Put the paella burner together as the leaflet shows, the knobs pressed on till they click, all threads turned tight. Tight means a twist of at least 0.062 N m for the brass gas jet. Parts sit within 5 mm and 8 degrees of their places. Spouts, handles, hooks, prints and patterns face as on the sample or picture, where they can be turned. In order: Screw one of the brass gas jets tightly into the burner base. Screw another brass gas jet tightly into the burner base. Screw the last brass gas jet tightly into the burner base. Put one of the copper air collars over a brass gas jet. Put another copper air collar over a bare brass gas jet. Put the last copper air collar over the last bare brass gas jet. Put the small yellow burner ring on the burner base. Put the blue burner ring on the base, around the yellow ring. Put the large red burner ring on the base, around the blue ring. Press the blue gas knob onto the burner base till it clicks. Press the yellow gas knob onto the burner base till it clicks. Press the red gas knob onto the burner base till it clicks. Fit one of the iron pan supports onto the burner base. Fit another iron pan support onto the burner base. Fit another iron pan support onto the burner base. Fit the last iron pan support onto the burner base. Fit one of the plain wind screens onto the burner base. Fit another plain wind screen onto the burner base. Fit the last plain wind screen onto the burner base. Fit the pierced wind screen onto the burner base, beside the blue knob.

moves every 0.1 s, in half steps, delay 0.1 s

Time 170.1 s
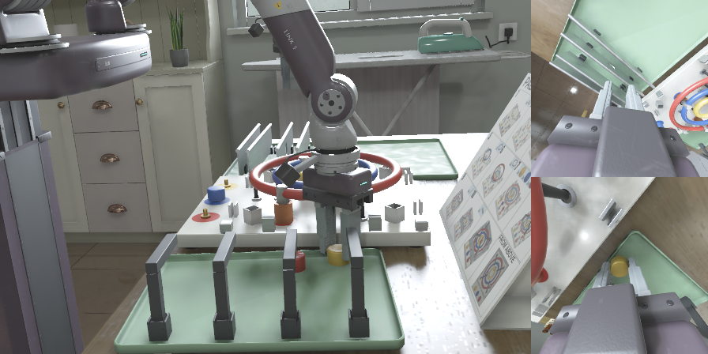C516 R515590453499600500570500428032e478473461 L506547598499600500533500406028e467432586

R500460500
R496436502
R493416508
R483410527
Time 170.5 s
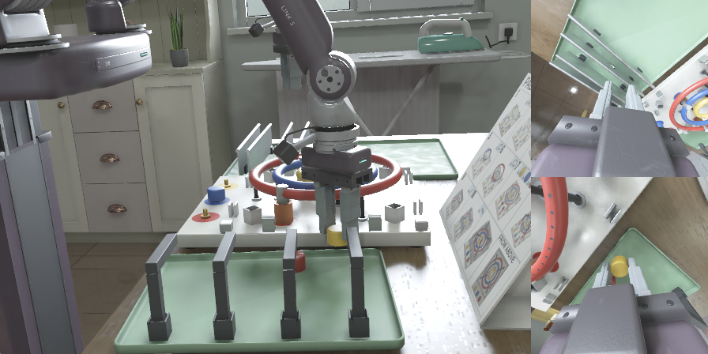C516 R514577454500600499570500428032e476461462 L506547598499600500533500406028e467432586

R471416549
R458440571
R450464587
R448484595
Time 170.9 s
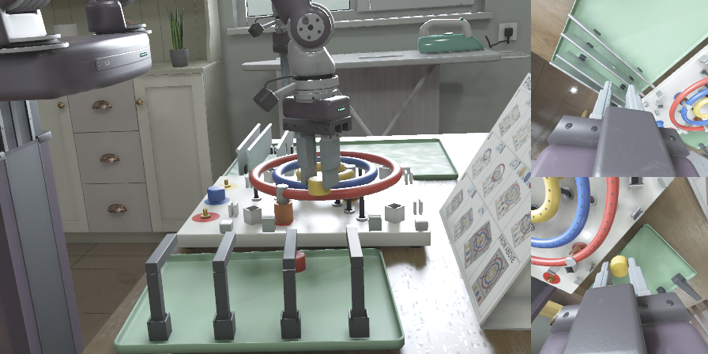C516 R506564468500600499570499428032e471446471 L506547598499600500533500406028e467432586

R447494597
R444500597
R444500597
R444500597
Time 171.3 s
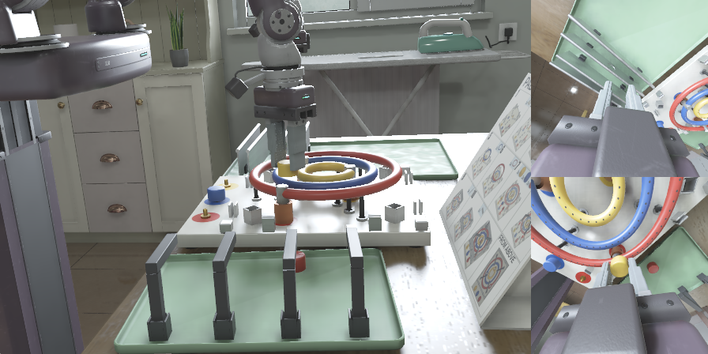C516 R495563489500600499570499428032e468441486 L506547598499600500533500406028e467432586

R442500597
R442500597
R444500597
R445500598
